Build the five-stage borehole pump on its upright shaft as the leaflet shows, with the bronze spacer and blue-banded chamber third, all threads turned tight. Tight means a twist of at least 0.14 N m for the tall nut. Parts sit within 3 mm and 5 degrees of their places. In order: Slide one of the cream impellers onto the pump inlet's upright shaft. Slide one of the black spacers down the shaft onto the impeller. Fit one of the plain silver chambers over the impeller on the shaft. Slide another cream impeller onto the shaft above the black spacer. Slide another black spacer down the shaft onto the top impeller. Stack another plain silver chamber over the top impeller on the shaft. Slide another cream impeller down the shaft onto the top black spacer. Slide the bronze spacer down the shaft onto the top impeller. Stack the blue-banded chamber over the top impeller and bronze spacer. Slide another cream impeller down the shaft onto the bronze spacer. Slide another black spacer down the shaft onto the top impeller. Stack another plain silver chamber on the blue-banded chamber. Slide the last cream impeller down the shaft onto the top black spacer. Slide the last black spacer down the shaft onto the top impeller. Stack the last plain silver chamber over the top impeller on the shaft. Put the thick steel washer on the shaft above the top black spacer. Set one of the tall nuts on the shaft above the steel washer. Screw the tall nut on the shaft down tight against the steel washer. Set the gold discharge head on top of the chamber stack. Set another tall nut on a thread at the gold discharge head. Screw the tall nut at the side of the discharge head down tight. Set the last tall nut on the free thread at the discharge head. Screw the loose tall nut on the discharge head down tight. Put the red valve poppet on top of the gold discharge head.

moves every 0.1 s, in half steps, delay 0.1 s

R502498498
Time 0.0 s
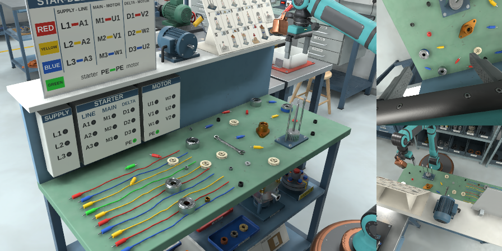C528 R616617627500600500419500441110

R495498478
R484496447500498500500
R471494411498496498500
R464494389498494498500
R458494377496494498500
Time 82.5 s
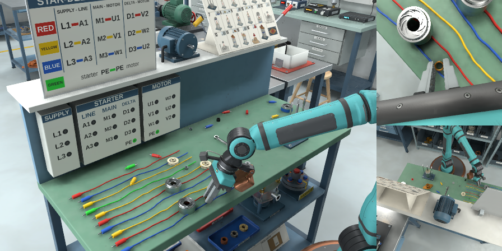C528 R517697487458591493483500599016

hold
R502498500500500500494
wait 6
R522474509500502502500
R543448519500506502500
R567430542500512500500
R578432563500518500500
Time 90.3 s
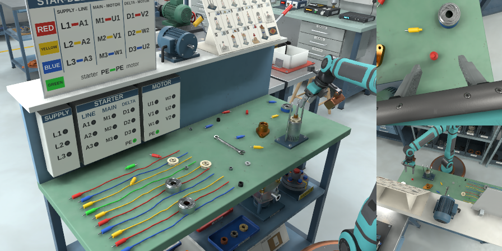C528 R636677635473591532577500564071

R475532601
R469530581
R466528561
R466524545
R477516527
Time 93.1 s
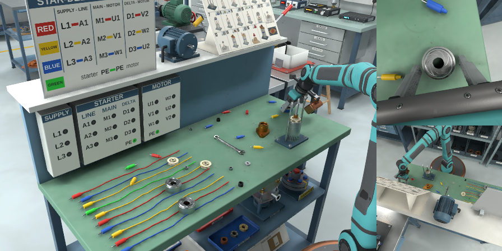C528 R627696659473591533577500564061

hold
hold
R500498496500500500492
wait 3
R507470482500500500504
R513442464
R510412442
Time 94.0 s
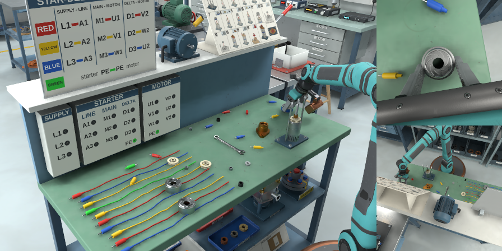C528 R628694658473591532577500564057

R500402428
R489400420
R483402417
R481404415
R479404415
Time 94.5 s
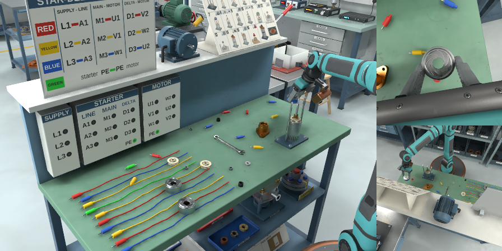C528 R626671640473591533577500564057

R479402415
R479404415
R479404415
R479406413
R479414407
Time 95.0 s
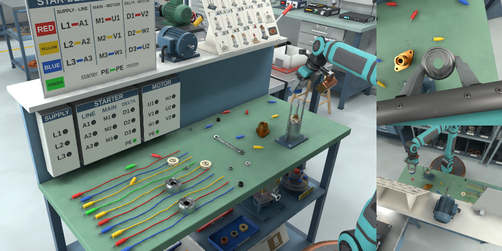C528 R622652623473591533577500564057

R479428399
R480450389
R480468383
R482488387
R483500399
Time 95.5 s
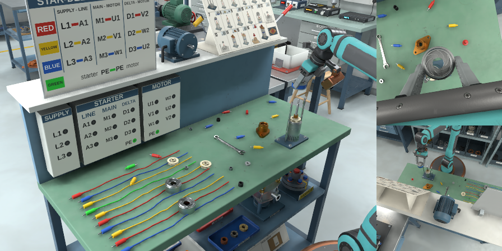C528 R617640599473591533577499564057

R488518428
R493528458
R499524482
hold
hold
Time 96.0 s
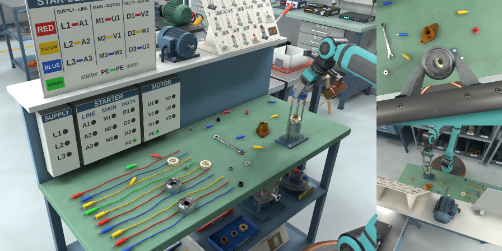C528 R614644587473591533577500564057

hold
hold
hold
R502498498
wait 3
R502498498
R502504498
R502518498
R502532498
R502542498
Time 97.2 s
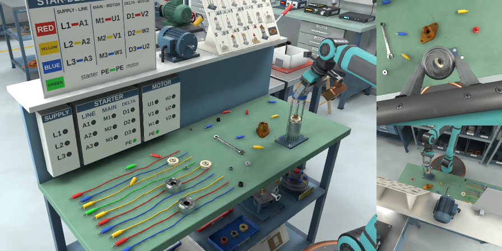C528 R615646587473591533577500564057

R502546498
R502556498
R502566498
R502572498
R500570498
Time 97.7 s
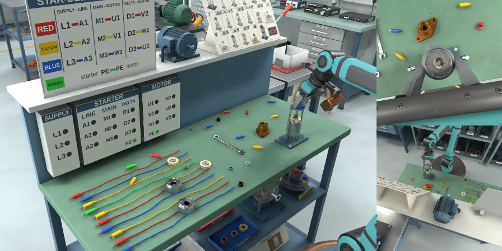C528 R615658587473591533577500564057

R502554498
R502538498
R502526498
R500520498
R500512498
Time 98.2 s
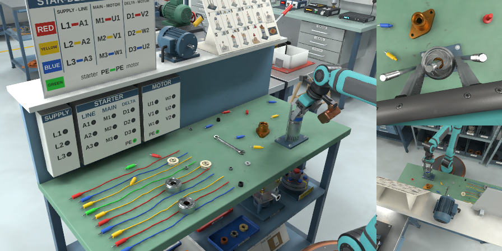C528 R615670587473591533577500564057

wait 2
R502498498
hold
R502500498500500500510
R502500498500500500504
hold
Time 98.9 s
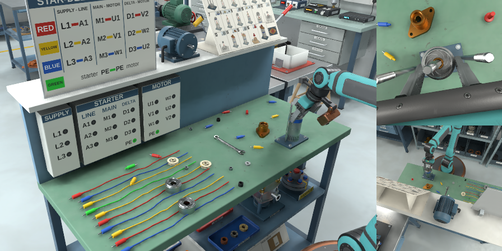C528 R615672587473591533577500564064

R502498498
R504496494
R519490477
R538486453
R554478434
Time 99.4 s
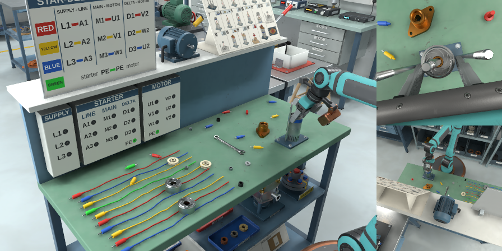C528 R616672586473591532577500564061

R554478426500498500500
R522484425500490500500
R480494427500480500500
R432502440500470500500
R400510453500464500500
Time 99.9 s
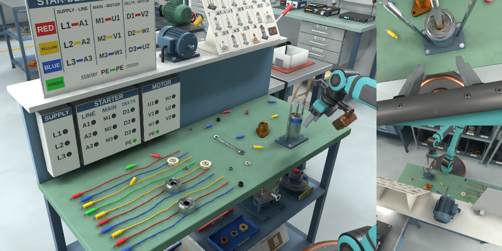C528 R622668570471590532573500568061

R381516462498460500500
R375518466498460500500
R375518466498460502500
R373516464500460502500
R375516464500460502500
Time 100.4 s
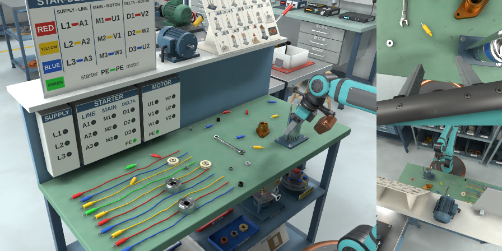C528 R597672561464591522551499586061

R373516464500460502500
R375516464498460502500
R375518464498460502500
R375516464500460502500
R375516462500460502500
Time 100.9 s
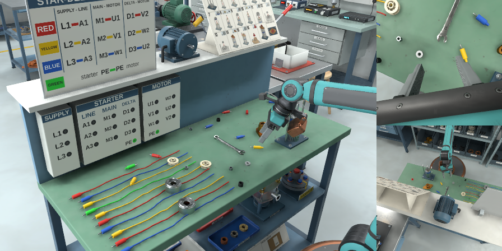C528 R569676553459591510523499597061

R375516462500460502500
R377516464498462502500
R377516464498462502500
R377516464500462500500
R379518464500462500500
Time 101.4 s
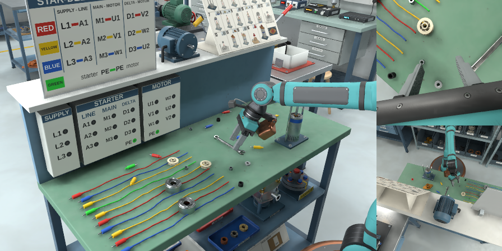C528 R541680545458591497493500600061

R387522466500464502500
R415532473498472502500
R445540482498482502500
R474530491500490502500
R492514498500496502500
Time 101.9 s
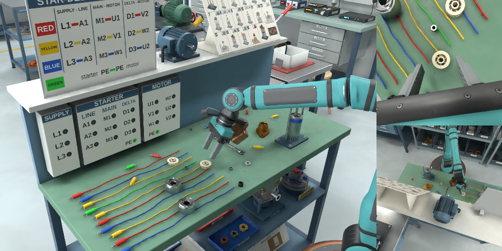C528 R519686539460591487469500595061

R500500500
hold
hold
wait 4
R502516502
R502532502
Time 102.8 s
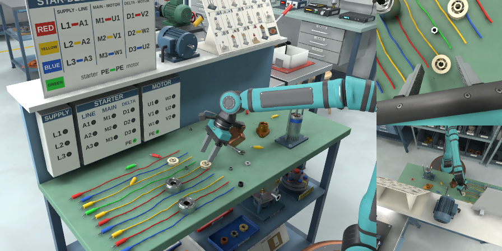C528 R518688539460591486467500594061

R502540502
R502532500
R502524498
R502520498
hold
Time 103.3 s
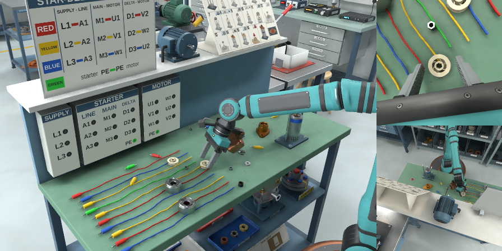C528 R518696539460591486467500594061

R502504500
hold
R502498500500500500476
hold
hold
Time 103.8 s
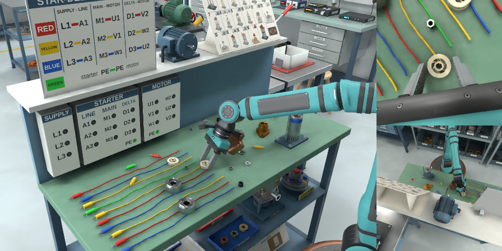C528 R518698539460591486467500594043

hold
hold
R504496500500500500493
hold
R502498500500500500504
hold
R502498498
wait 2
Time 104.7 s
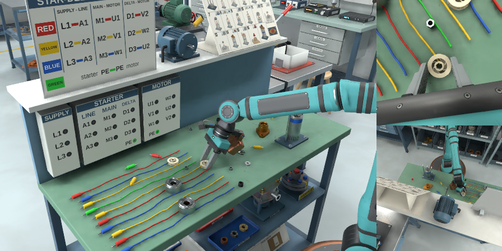C528 R518698539460591486467500594043

hold
R522470509500504502500
R545444520500508502500
R573422532500518500500
R589422541500526500500
R598426549500536500500
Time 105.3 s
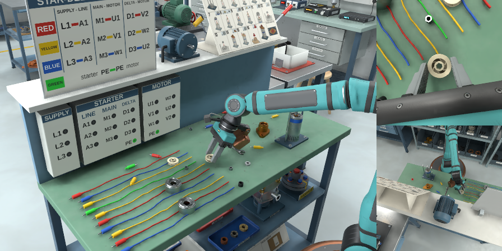C528 R524690542459590488472500596043

R604430553500540500500
R606432556500544498500
R606434558502544498500
R604434557502544498500
R606432556502544498500
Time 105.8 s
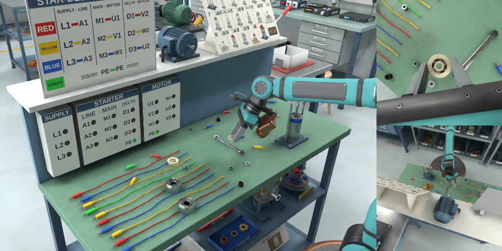C528 R547674554457590500502500600043

R606432556500544498500
R606432556500544498500
R606434556500544498500
R606434556502544500500
R608432556502544500500
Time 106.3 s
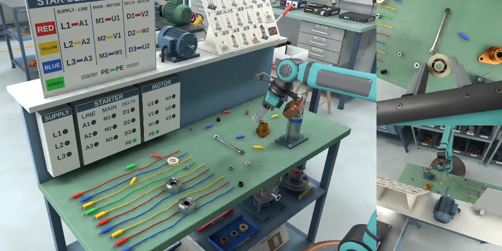C528 R573658568461591516538501592043

R608432556502546498500
R608432556500546498500
R608434556500544498500
R608440556500542498500
R606452554500536498500
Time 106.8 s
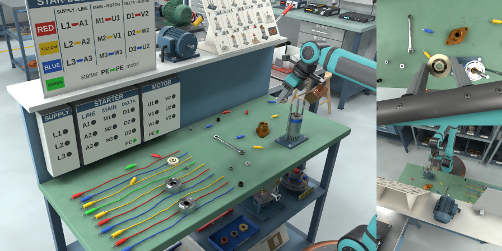C528 R595644579467591527564501576043

R589480545502526498500
R567510532
R539534519
R520542509
R508530502500500500500
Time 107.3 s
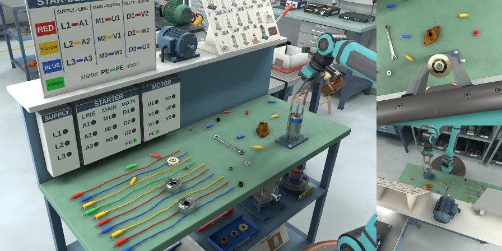C528 R613641588473591533577500564043

R504514498
hold
hold
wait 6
R500500498
R500504496500498500500
